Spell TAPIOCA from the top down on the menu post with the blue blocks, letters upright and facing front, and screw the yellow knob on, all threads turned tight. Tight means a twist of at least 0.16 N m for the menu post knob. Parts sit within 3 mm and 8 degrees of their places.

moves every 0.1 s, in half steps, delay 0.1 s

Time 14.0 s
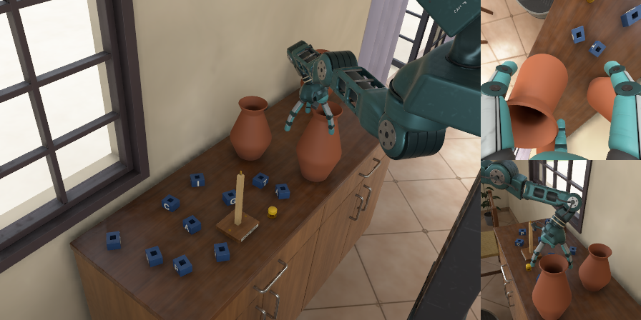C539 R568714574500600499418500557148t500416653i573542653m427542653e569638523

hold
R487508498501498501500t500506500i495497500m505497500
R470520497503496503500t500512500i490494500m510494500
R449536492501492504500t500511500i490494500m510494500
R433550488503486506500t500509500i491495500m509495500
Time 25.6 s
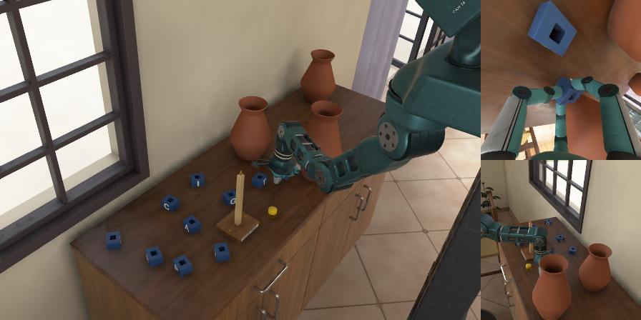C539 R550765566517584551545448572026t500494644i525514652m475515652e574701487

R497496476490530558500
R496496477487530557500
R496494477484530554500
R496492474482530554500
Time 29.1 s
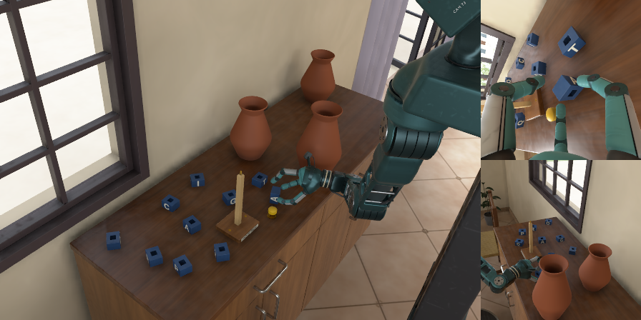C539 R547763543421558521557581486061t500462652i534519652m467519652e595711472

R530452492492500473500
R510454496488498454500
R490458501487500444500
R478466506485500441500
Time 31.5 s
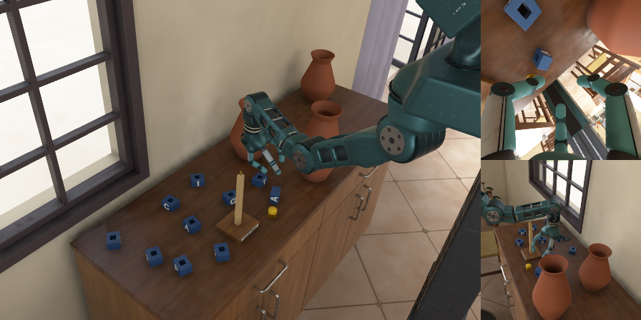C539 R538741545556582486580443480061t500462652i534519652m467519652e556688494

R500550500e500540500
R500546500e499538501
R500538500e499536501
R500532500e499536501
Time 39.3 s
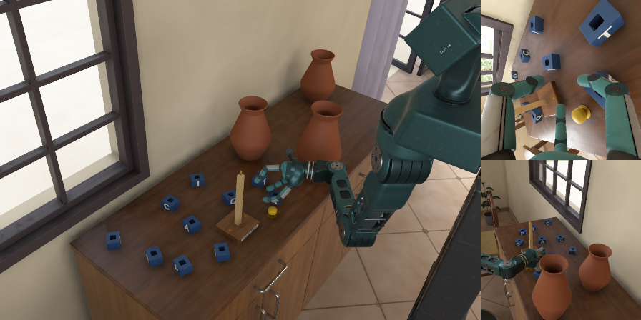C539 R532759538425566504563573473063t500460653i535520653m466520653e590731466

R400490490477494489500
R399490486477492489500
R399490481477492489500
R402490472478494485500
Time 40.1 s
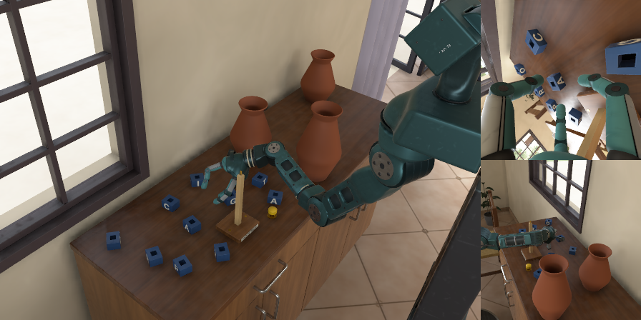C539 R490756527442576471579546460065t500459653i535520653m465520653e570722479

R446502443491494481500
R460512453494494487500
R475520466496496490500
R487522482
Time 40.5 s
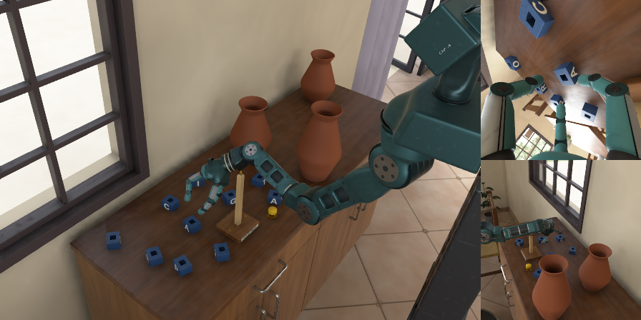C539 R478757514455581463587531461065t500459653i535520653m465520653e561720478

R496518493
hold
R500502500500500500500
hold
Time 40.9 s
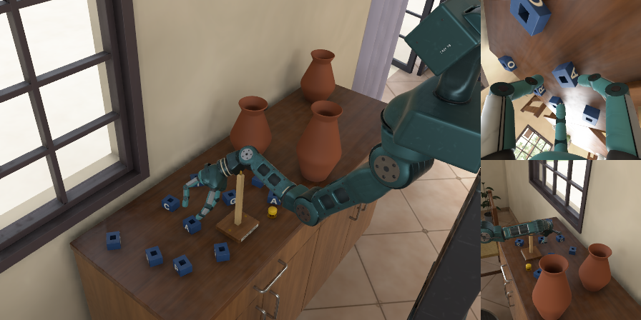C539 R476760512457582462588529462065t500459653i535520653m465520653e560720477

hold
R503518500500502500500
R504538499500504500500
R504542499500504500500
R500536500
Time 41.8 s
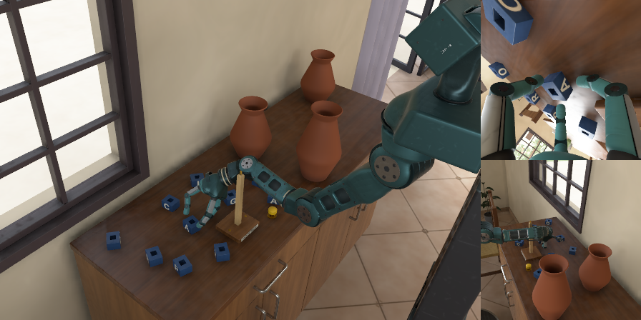C539 R477770512456582463587529460061t500460653i531518651m466520653e560720476

R497518497t500512500i492495502m511493500
R497516497t500500499i492495501m500500499
Rt500504499i496498501m505497498
Rt500511496i498499498m514492494
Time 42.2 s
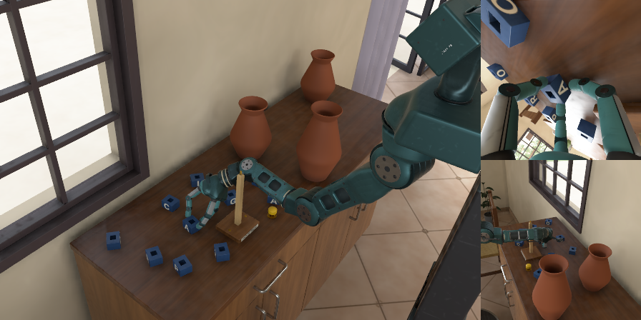C539 R477771512456582463587529460045t500466654i519511652m469518654e560720477

Rt500519494i494497495m523486491
Rt500523491i488493492m528483487
Rt500521492i487492492m526484488
Ri492495496m526484489
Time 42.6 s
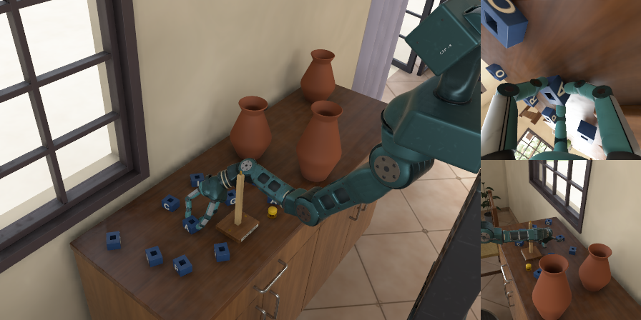C539 R476772512456582463587529460039t500467653i514508648m470517653e560720477

R501500499i497498499m526484489
R500478500500498500500m526484489
R498454504504496504500
R497436508515486514500
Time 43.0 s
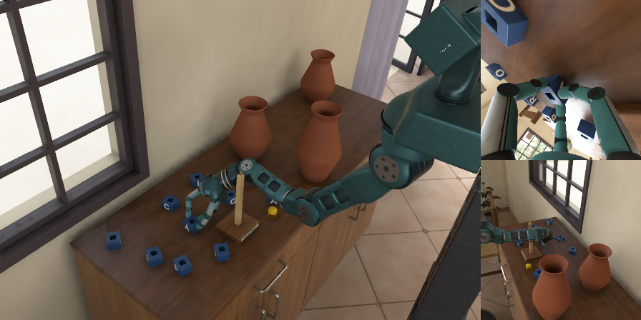C539 R476771512456582463587529460031t500467652i504502643m470517653e560720477

R498436510526472520500
R498444513534464526500
R495454515538460528500
R495460515541458528500
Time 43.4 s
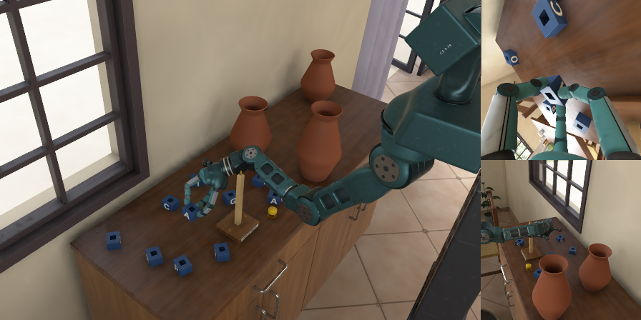C539 R476758514451581469587546483031t500467652i504502643m470517653e561720478

R495466512543458526500
R497470511544460525500
R497472511545462524500
R497474508548462521500
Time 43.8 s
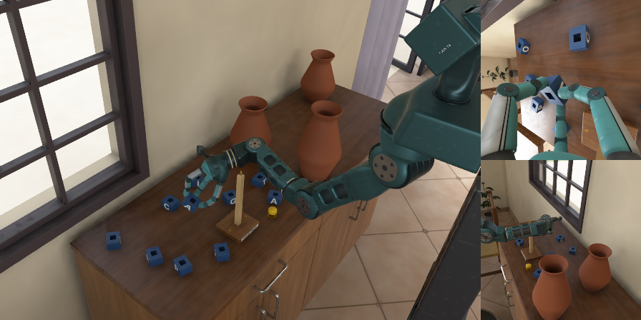C539 R474750517443579479575561526031t500467652i504502643m470517653e560717481

R495474507550462520500
R495476507550462520500
R497478506550464517500
R497478503553466514500
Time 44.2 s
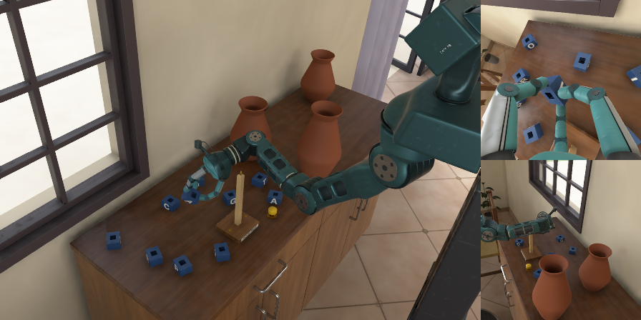C539 R473744519435575491552553567031t500467652i504502643m470517653e559715484

R497478503555466513500
R497480503553466511500
R496480501553468508500
R496482501555468507500
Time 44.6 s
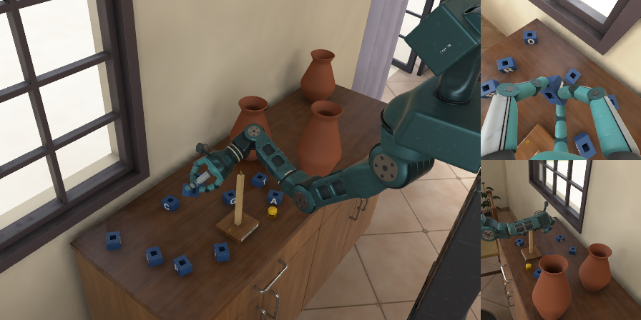C539 R473739520428570503526524593031t500467652i504502643m470517653e558715484

R497482500556470506500
R497482500556470503500
R497482500558470502500
R496482501559472500500
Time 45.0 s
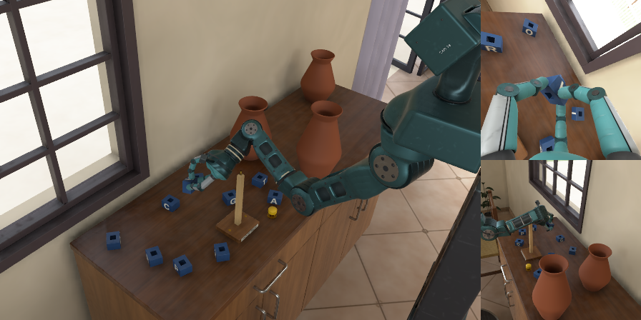C539 R472736521424564513506488599031t500467652i504502643m470517653e557715482

R496484501558474499500
R497484500557474495500
R499482499558474493500
R500482500560474492500
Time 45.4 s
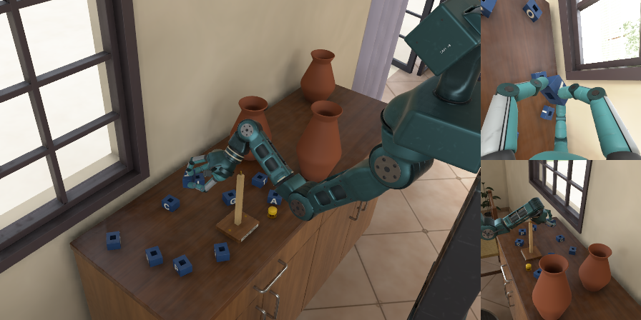C539 R471731521420555524483442580031t500467652i504502643m470517653e555717478

R500482500560476489500
R503482497559476485500
R506480497558476483500
R509480498556476482500
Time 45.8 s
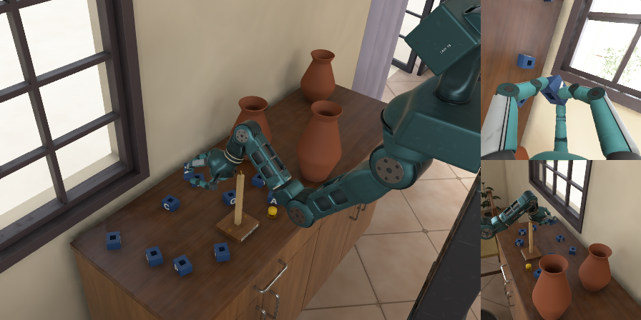C539 R471728522419550531468418547031t500467652i503502643m470517653e554718473

R510480496556476479500
R516480494555476475500
R520478493552476472500
R525478491550476469500
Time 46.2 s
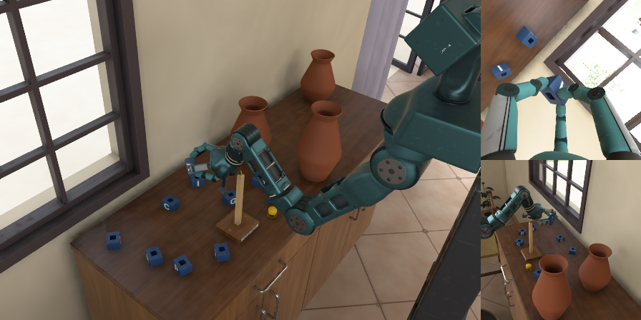C539 R474723521420548537448415497031t500467652i503502643m470517653e553720468

R529478490549474464500
R534476490547472463500
R540476488543472461500
R545478484539470460500
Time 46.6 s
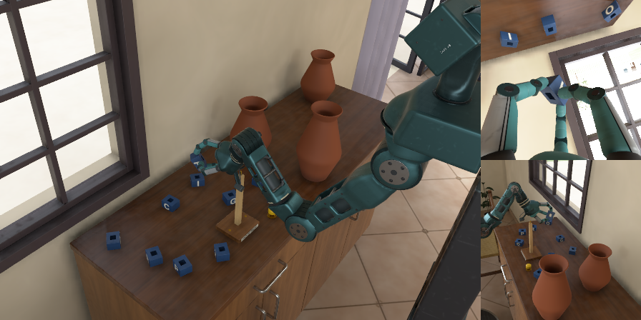C539 R479718519425553540434435461031t500467652i503502643m470517653e553722464

R546478483538468458500
R551478481536466457500
R555478480533466456500
R559480479531464456500
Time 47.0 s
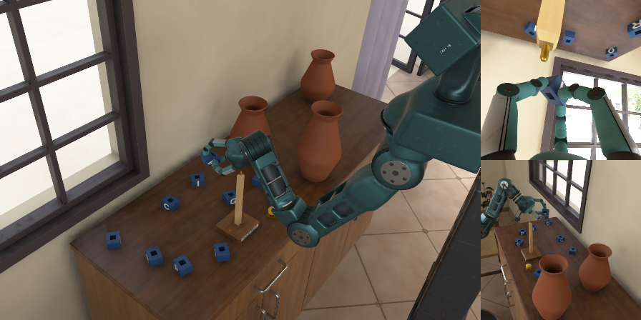C539 R491713515434564540434477428031t500467652i503502643m470517653e554723460

R561482478528462456500
R559486479523464460500
R553490482520466463500
R545494484514472468500
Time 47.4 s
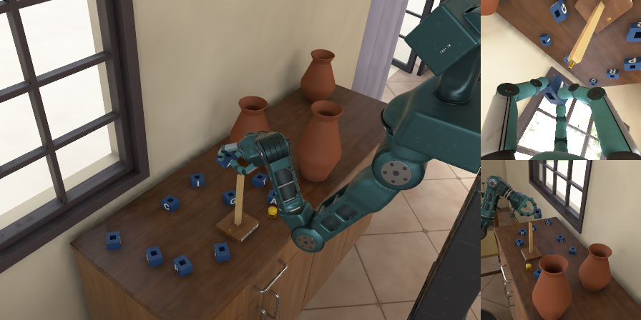C539 R504709510446575538455513411031t500467652i503502643m470517653e557725458

R536498486510476475500
R526506490508482482500
R519510494506490489500
R509506498502496496500
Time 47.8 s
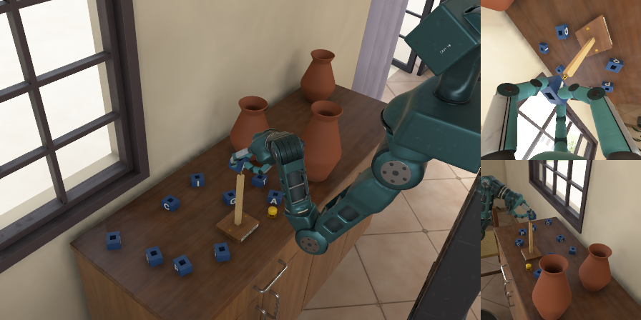C539 R513709507454581536476528407031t500467652i503502643m470517653e560727457

R501502499
hold
R500500500500500500500
R500500500
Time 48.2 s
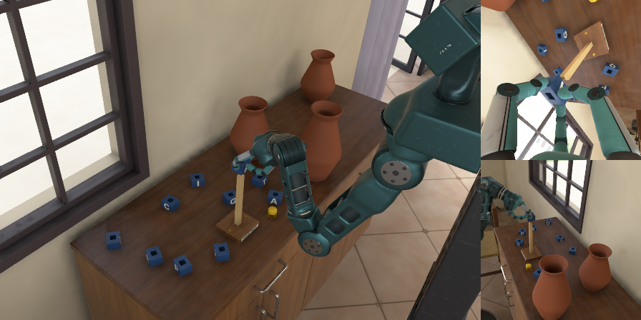C539 R514710507455582536478529407031t500467652i503502643m470517653e561727457

hold
hold
R500510500501500501500
R500520500504502502500
R500524500
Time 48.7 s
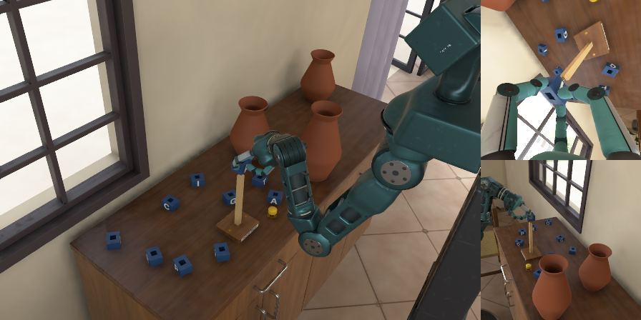C539 R514711507455582536478529407031t500467652i503502643m470517653e562728456

R500528497
R501532499
R500536500
R499552501
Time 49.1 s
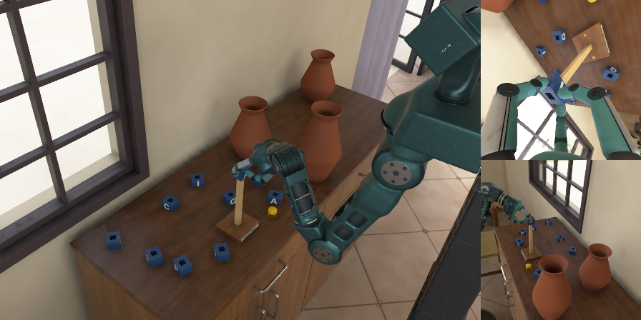C539 R514717507455581538478531407031t500467652i503502643m470517653e568730452

R500570500
R501584499
R500592500
R500596500
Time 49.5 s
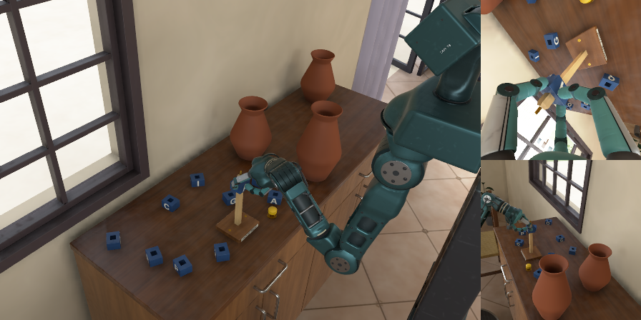C539 R514729507455581538478530407031t500467652i503502643m470517653e580733446

R500594500
R500592500
R503588500
R501576499
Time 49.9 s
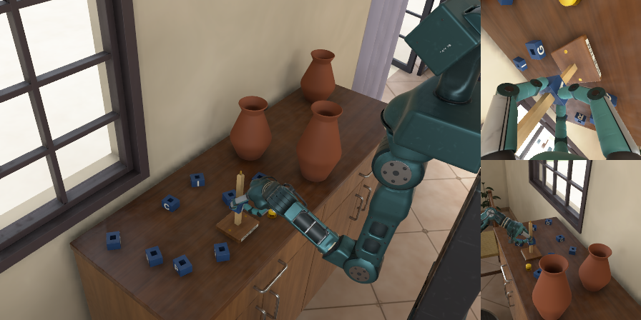C539 R514750507455581538478530407031t500467652i503502643m470517653e591734441

R500560500
R500542500
R500526500
R500512500
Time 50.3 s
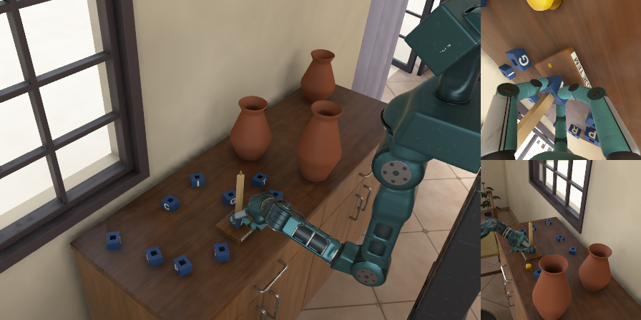C539 R514766507455581538478531407031t500467652i503502643m470517653e594734439

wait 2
Rt500516495m520489492
Rt500505499m507496498
Rt500499500m499500500
Rt500499500i501501500
Rt500499500i502501501m499501500
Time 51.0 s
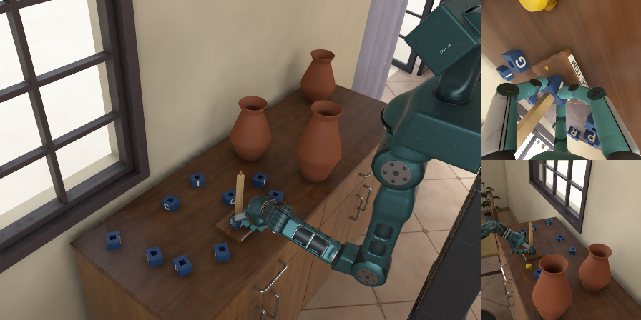C539 R514767507455581538478530407033t500466653i503502643m469518653e594734439

Rt500498500i503502501m499501500
Rt500495500i509505503m496502500
Rt500490499i522512506m492505499
Rt500494499i524514506m495503499
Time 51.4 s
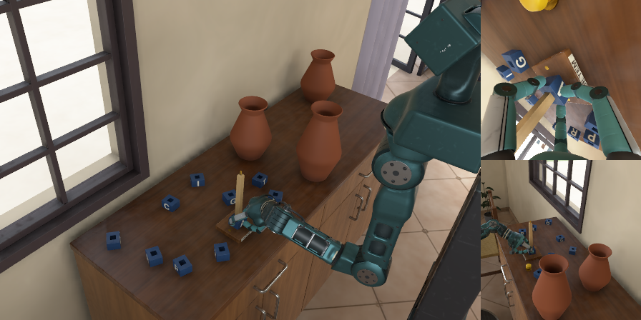C539 R514767507455581538478531407043t500461653i510506646m466520653e594734439

Rt500499499i520512505m499501499
Ri515508504m503499500
Rt500502500i515509504
R503504497i517510504
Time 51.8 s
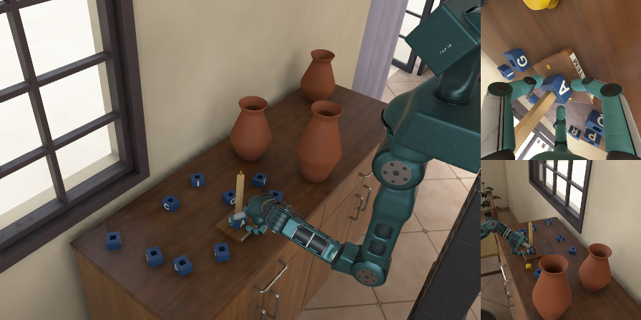C539 R514767507455581538477531408058t500458652i524514649m463521652e594734439

R507496493i519511504
R514486485i520512504
R510472469497500500500i519511503
R498460453496500501500t500502500i505503501m502499500
